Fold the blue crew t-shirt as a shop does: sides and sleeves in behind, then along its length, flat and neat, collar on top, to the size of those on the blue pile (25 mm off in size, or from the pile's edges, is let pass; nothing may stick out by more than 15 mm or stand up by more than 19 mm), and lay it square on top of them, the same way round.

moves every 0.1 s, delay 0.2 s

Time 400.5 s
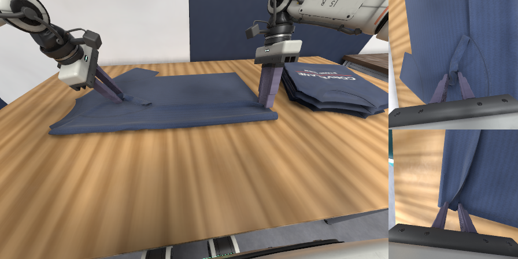C545 R566566346503595469489531594030e597508300 L437566360512589543515541410030e396499264 E492545

R499500512506499501500 L506498515505500499500
R499500513507499501500 L507498515505500499500
R499499514507500501500 L507499516505500498500
R499499513507500501500 L507499516505500498500
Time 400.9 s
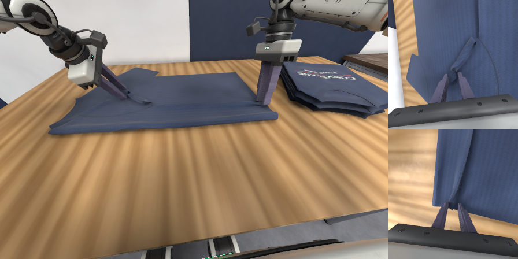C545 R565566351503597478488522597030e597508299 L440565366513586549516547413030e398499266 E492545

R499499512507500501500 L506498514505500499500
R499499509506500501500 L505497511504500499500
R499497506506500501500 L503497509504500499500
R499494504505500501500 L503493507503500499500
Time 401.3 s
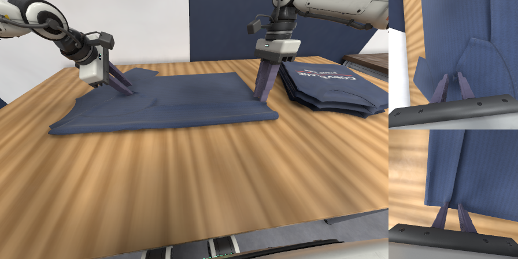C545 R565565357502599488488512599030e598507298 L443564372515582555517553417030e399500268 E492545

R500490503504500500500 L502489505502500500500e500501501
R500487503504500500500 L501487505502500500500e499502501
R500485502504500501500 L500487503e499500500
R500485500503500501500 L501485502501500499500
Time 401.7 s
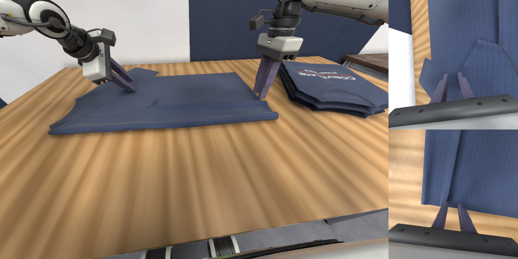C545 R564562358501600495488505599030e600505296 L444560375516580558517556419030e400500269 E492545

R500487500502500500500 L501487501
R500493500 L500492501
hold
hold
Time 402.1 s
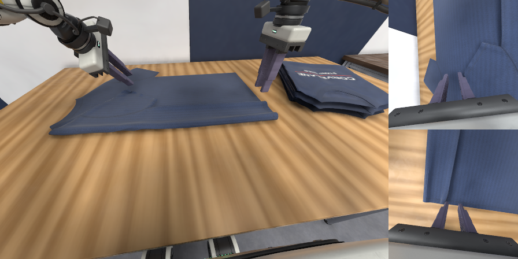C545 R564556359501600500488500599030e601504295 L444555376516579559518557419030e400500269 E492545

R500500500
R500500499500500500497 L499501498500500500497
R500500495499500500500 L495500489498500501500
R500500490 L489500480495500501500
R499499486498500500497e505496494 L486500473492501501497
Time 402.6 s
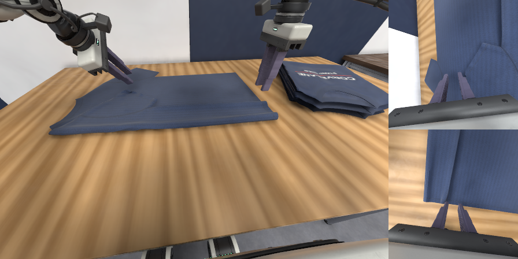C545 R565556358501600499488501599030e601503295 L444555375516579559518556419030e399499267 E492545

R499499485497500500500 L485500469490501502500
R500500483496501500497 L483500467489500503497
R501501482496501500500 L482500465488500503500
R499501482495500499497 L482500464487500502497e492500489
